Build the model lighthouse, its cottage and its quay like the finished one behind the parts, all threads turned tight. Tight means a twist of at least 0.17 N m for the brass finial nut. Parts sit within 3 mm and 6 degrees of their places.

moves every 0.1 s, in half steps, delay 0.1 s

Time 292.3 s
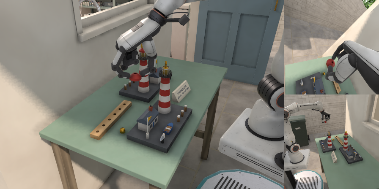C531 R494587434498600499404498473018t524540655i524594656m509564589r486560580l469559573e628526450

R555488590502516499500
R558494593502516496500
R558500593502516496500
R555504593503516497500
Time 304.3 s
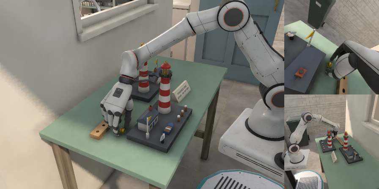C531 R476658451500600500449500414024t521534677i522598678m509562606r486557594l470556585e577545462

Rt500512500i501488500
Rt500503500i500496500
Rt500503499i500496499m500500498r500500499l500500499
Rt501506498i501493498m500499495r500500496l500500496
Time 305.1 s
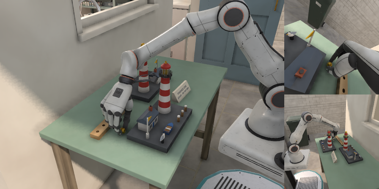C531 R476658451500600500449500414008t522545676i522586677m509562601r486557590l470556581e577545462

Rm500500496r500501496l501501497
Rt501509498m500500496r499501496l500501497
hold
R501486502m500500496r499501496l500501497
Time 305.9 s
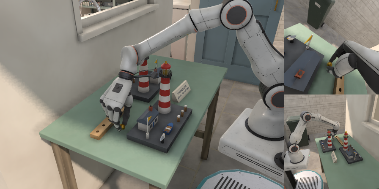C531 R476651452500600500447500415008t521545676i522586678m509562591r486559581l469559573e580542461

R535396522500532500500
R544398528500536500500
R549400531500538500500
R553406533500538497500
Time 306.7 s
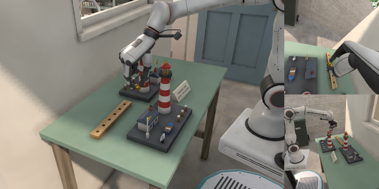C531 R495609464499600499412499452009t522546676i522586678m509564589r486560580l469560572e619527453

R561414542500536497500
R565416544503538497500
R569420546503538497500
R571438547500532497500
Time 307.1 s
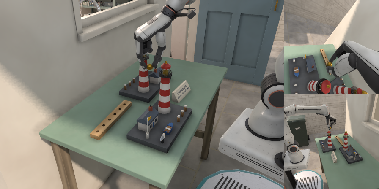C531 R508591472499600499402499478009t522546676i522586678m509564589r486560580l469560572e636527447

R571466550500524497500
R556500539502514496500
R531528520
R509534508
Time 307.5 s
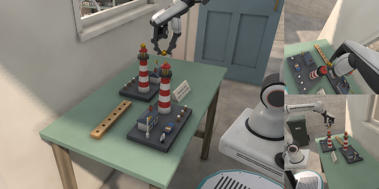C531 R522583482498600499400498497009t522546676i522586678m509564589r486560580l469560572e647529441

hold
R500504500502500499500
hold
hold
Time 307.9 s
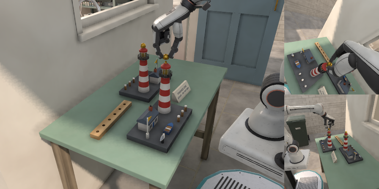C531 R523587482500600500400500497009t522546676i522586678m509564589r486560580l469560572e647529440

hold
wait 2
R501500502499500498500
R504506502496500498500
R504510502
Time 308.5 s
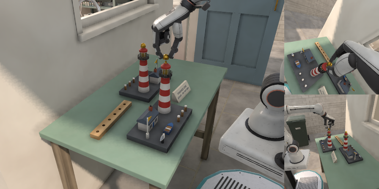C531 R523588483501600500400501497009t522546676i522587678m509564589r486560580l469560572e647529441

R503510500499500498500
R500510500
R500510500
R501510502i501491498r499501499
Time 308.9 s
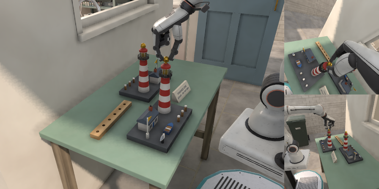C531 R523590483501600499400501497008t522546676i522587678m509564589r486560580l469560572e646528441

hold
hold
R501500502t500507498i501489496
hold
R501500502
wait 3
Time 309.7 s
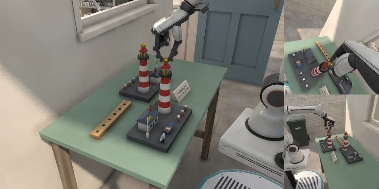C531 R523590483501600499400501498007t522547676i522586678m509564589r485561579l469560572e646528441

Rt500502499i500498499m500500502r500499501l500500501
Rt500496500i500504500m500500503r500499503l500499502
Rt498495500i502504500m500499504r500499504l501499503
Rt492497500i507502500m500499504l501499503
Rt486503500i513497500r500500503
Rt484508500i515493500m500500502l501500502
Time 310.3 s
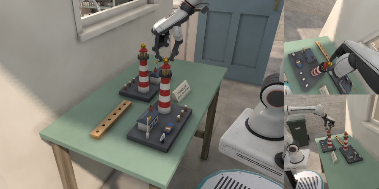C531 R523591483501600499400501498013t519542676i525590678m509563593r485559583l469559575e646528441

Rt489509500i510492500m500500502r500500502
Rt497508500i503493500m500500502l501500502
Rt504508500i497492499m500500502r500499501
Rt507508499i495492498r500499501
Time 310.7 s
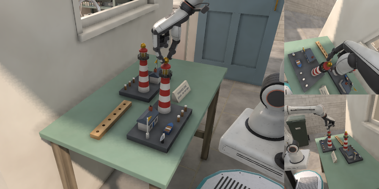C531 R523591483501600499400501497000t504551676i539582678m509563596r486560586l469559578e646528441

Rt507504499i496494498
Rt507503499i496495498m500500501r500500501
Rt508503500i496496498l500500501
Rt509503499i494496498
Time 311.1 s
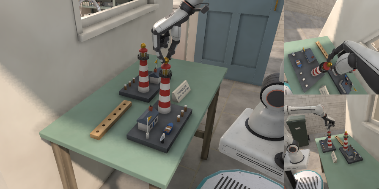C531 R523591483501600499400501497000t507553676i536581678m509563597r486559587l469558578e646528441

Rt510503499i493496498
Rt511503498i493496497
Rt511505498i493495497
Rt510506498i494494497
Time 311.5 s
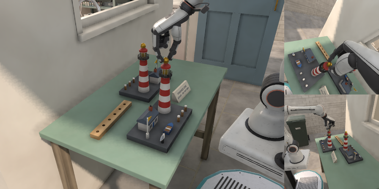C531 R523591483501600499400501497005t513548676i529585678m509563598r486559587l469558579e646528441

Rt509507498i496493498m500500501r500500501
Rt505499500i498500500
Rt502496500i499503500
Rt501495500i501504500
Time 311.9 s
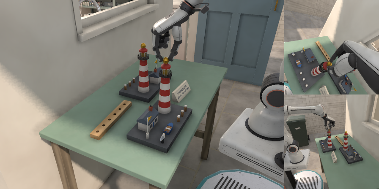C531 R523591483501600499400501497008t521546676i522588678m509563598r486559588l469558579e646528441

Rt496497500i505502500
Rt489501500i511499500
Rt484506500i515494500
Rt486509500i513492500
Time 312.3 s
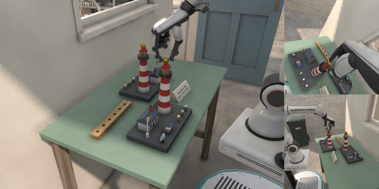C531 R523591483501600499400501497013t517542676i528590678m509563599r486559588l469558579e646528441

Rt493509499i505492499
Rt501509499i498492499
Rt506508499i495492498
Rt508505500i496494499
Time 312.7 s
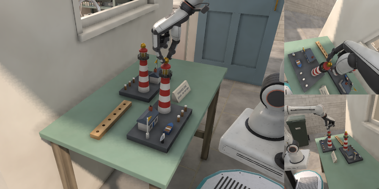C531 R523591483501600499400501497000t504553676i539581677m509563599r486559588l469558579e646528441

R503500500
Rt507503499i496496498
Rt509502499i495496498
Rt510502499i493497498
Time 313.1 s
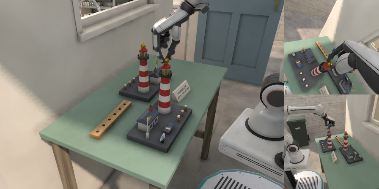C531 R523590482501600499400501497000t507554676i536581678m509563599r486559588l469558579e646528441

Rt511502499i493496498
Rt511503499i493495498
Rt511505498i494494497
Rt510506498i495493497
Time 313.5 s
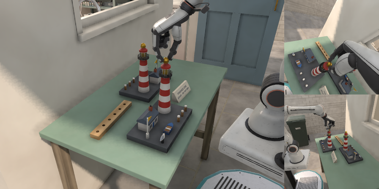C531 R523590483501600499400501497005t514549676i528586678m509563599r486559588l469558579e646528441

Rt506499500i497500499
Rt504497500i499502500
Rt502495500i500504500
Rt498496500i502503500
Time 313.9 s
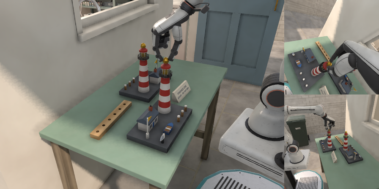C531 R524591483501600499400501497009t521546676i522588678m509563599r486559588l469558579e646528441

Rt491499500i508500500
Rt485504500i514496500
Rt485508500i515493500
Rt491509500i509492500
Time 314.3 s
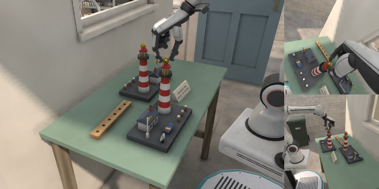C531 R524591482501600499400501497012t513543676i531589678m509563599r486559588l469558579e646529441

Rt499509499i501492499
Rt505509499i496491498
Rt507508499i495492498
Rt506504500i496495499
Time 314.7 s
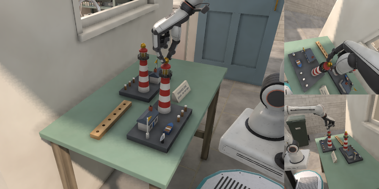C531 R524591482501600499400501497000t506554676i538580677m509563599r486559588l469558579e646528441

R501500502t507503500i496496499
Rt508503499i495496498
Rt509502499i494497498
Rt510503498i493496497
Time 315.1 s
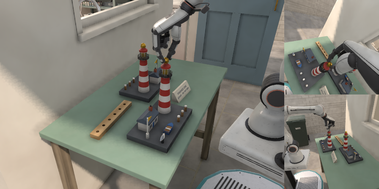C531 R523591482501600499400501497000t508552676i535582678m509563599r486559588l469558579e646528441

Rt511504498i493495497
Rt511505498i494494497
Rt510506498i495493498
hold
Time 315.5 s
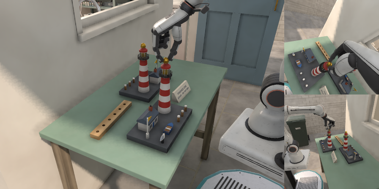C531 R523591483501600499400501497006t517547676i526586678m509563599r486559588l469558579e646528441

Rt503498500i498501500
Rt501495500i499504500
Ri501504500
Rt494498500i505502500
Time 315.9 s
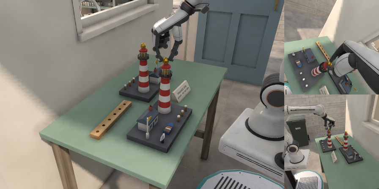C531 R523591483501600499400501497010t521545676i522589678m509563599r486559588l469558579e646528441

Rt488503500i512498500
Rt484507500i515493500
Rt488509500i512492500
Rt495508500i504492499
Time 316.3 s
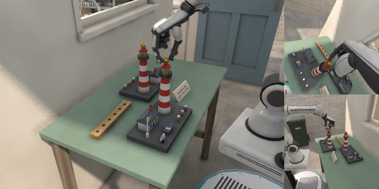C531 R524591483501600499400501497009t510545676i535588678m509563599r486559588l469558579e646528441

Rt503508499i498492498
Rt506508499i495492498
Rt507505500
Ri496495499
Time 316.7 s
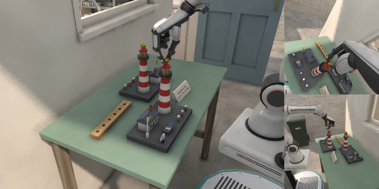C531 R524591483501600499400501497000t506554676i538580677m509563599r486559588l469558579e646528441

Rt508503499i496496498
Rt509502499i495497498
Rt510502498i493497497
Rt511503499i493496498
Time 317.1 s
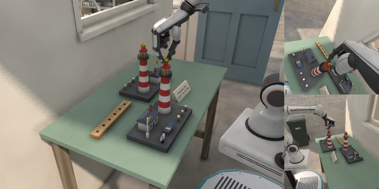C531 R523591482501600499400501497000t509551676i535582678m509563599r486559588l469558579e646528441

Rt511504498i493495498
Rt510506498i494494498
Rt509507498
Rt504499500i497500500
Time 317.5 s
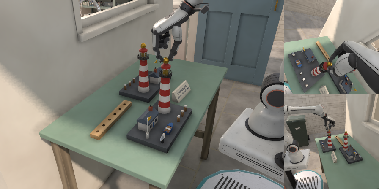C531 R523591483501600499400501497007t518547676i525587678m509563599r486559588l469558579e646528441

Rt502496500i498503500
Rt501495500i499504500
Rt497497500i504503500
R501500502t490501500i510500500
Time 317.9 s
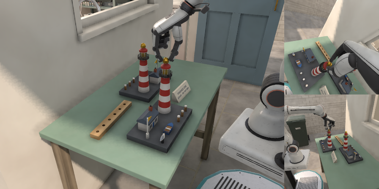C531 R524591483501600499400501497012t522544676i522589678m509563599r486559588l469558579e646528441

Rt484505500i514495500
Rt485508500i513492500
Rt492508499i507492499
Rt500509499i500492498
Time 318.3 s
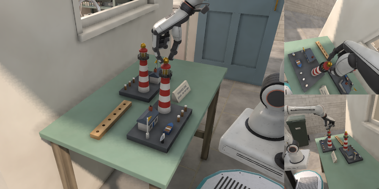C531 R524591483501600499400501497007t506547676i537586678m509563599r486559588l469558579e646528441

Rt506509499i496492498
Rt507508499i496492498
Rt506504500i496495499
Rt507503500
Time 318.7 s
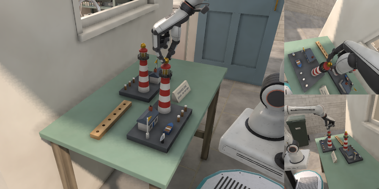C531 R523591483501600499400501497000t506554676i537580678m509563599r486559588l469558579e646528441

Rt509502499i495496498
Rt510502499i494496498
Rt511502499i493496498
Rt511504499i493495498
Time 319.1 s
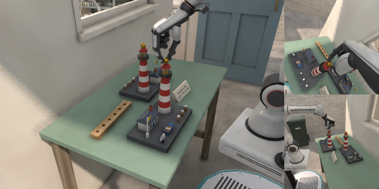C531 R523591483501600499400501497001t510551676i533583678m509563599r486559588l469558579e646528441

Rt511505498i493494497
Rt510506498i495493498
Ri497493498
Rt503498500i498502500
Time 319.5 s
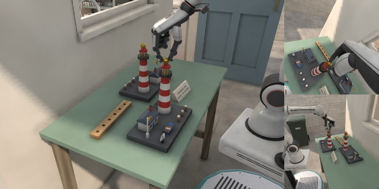C531 R523591483501600499400501497007t519547676i524587678m509563599r486559588l469558579e646528441

Rt502495499i499504499
Rt499496499i501504499
Rt493498500i507501500
Rt486503500i513497500
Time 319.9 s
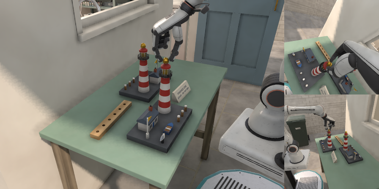C531 R524591483501600499400501497012t522543676i522590677m509563599r486559588l469558579e646528441

Rt484507500i515493500
Rt489509500i510492500
Rt497508500i503492499
Rt504509500i497492499
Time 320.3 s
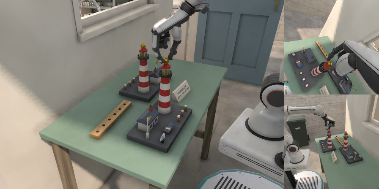C531 R524591483501600499400501497004t504548676i539584678m509563599r486559588l469558579e646528441

Rt507508499i495492498
Rt507504500i496494499
Ri496495498
Rt508503499i496496498
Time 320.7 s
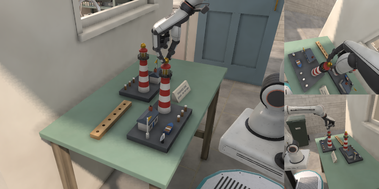C531 R523591482501600499400501497000t506554676i537580678m509563599r486559588l469558579e646528441

Rt509502499i494497498
Rt510502499i493496498
Rt511503499i493496498
Rt511505498i494494497
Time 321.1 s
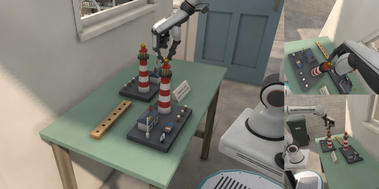C531 R523591482501600499400501497003t511550676i531584678m509563599r486559588l469558579e646528441

R503502500t510506498i494494498
Rt508507498
Rt504499500i497500500
Rt503496500i500503500
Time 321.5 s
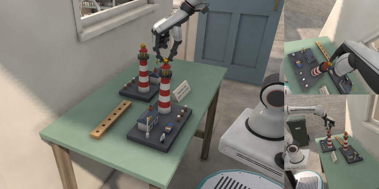C531 R523591483501600499400501497007t519547676i523587678m509563599r486559588l469558579e646528441

Rt501495499i500504499
Rt496497499i505502499
Rt489501500i511499500
Rt484506500i515494500
